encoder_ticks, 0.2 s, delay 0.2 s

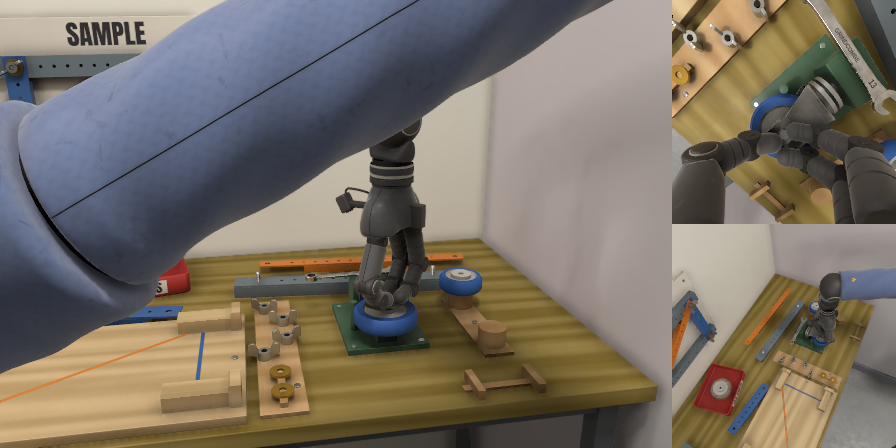R joints 23 122 -32 120 -71 23 161, 405 -714 68, -1 1 -100, 61 -79 -1, 0, tips 0 -14 159, 15 12 160, -15 3 156. Torso joints 467. Base. Camera -316 -415 434, 91 -28 -30, -30 -95 -2
2309,3436,1685,3415,1244,2304,3881,0,0,-14,159,15,12,160,-15,3,156,467,0,0,2048

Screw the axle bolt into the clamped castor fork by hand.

2284,3455,1683,3413,1279,2310,3566,15,0,-21,159,15,21,160,-15,15,158,466,0,0,2048
